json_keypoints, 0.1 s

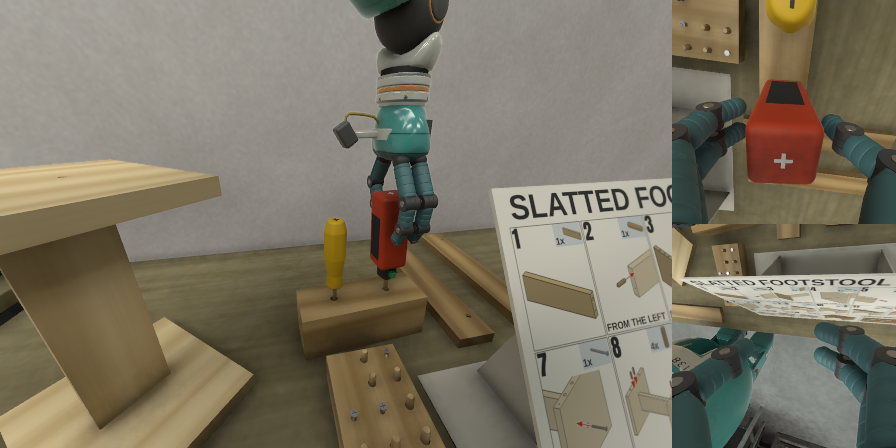R 379 -335 1122, -9 31 -94, 20 -92 -33, 50, tips 0 -34 145, 12 33 147, -12 33 147. L 515 -77 944, 0 0 -100, 96 28 0, 62, tips 0 40 145, 12 -39 147, -12 -39 147. Base. Head 0 22. Camera 201 0 1068, 93 0 -38, 0 -100 0
{"right": {"points": [389.9, -373.2, 1235.1, 372.0, -303.2, 1133.2, 386.1, -367.7, 1110.3], "thumb": [0.0, -33.9, 145.3], "index": [11.5, 32.8, 146.6], "middle": [-11.5, 33.2, 146.8]}, "left": {"points": [515.0, -76.4, 1064.3, 554.2, -65.3, 944.3, 475.6, -88.5, 944.4], "thumb": [0.0, 40.3, 145.4], "index": [11.5, -38.8, 146.6], "middle": [-11.5, -38.9, 146.6]}, "base": [0.0, 0.0, 0.000], "head": [0.002, 0.385]}

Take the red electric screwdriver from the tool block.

{"right": {"points": [389.9, -373.2, 1235.1, 372.0, -303.2, 1133.2, 386.2, -367.7, 1110.3], "thumb": [0.0, -33.4, 145.1], "index": [11.5, 32.9, 146.6], "middle": [-11.5, 33.1, 146.9]}, "left": {"points": [514.8, -76.3, 1047.3, 554.4, -65.3, 927.3, 475.5, -88.6, 927.4], "thumb": [0.0, 39.9, 145.4], "index": [11.5, -38.6, 146.6], "middle": [-11.5, -39.4, 146.6]}, "base": [-0.1, 0.0, 0.000]}
